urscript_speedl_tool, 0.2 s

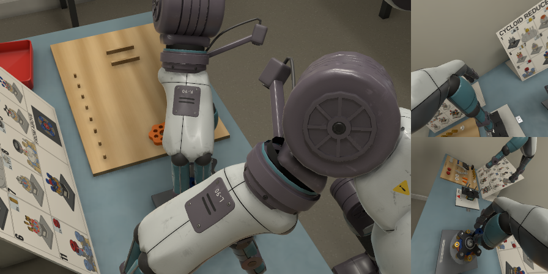R -12 603 501, -1 100 1, -9 1 -100, 14, tips 22 40 153, 34 74 155, 9 75 154. L -11 491 268, 0 100 0, 93 0 37, 119, tips 22 14 152, 30 -130 154, 6 -130 154. Camera 1538, 1 72 70, 100 -1 0

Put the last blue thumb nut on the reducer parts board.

speedl(in_tool([0.000, 0.000, 0.000, -0.02, 0.00, -1.27]), a=5) # right
rq_move(254) # right
set_thumb([0.000, 0.000, 0.000]) # right
set_index([0.000, 0.000, 0.000]) # right
set_middle([0.000, 0.000, 0.000]) # right
speedl(in_tool([-0.001, 0.000, 0.000, 0.00, 0.00, 0.00]), a=5) # left
rq_move(0) # left
set_thumb([0.000, 0.000, 0.000]) # left
set_index([0.000, 0.000, 0.000]) # left
set_middle([0.000, 0.000, 0.000]) # left
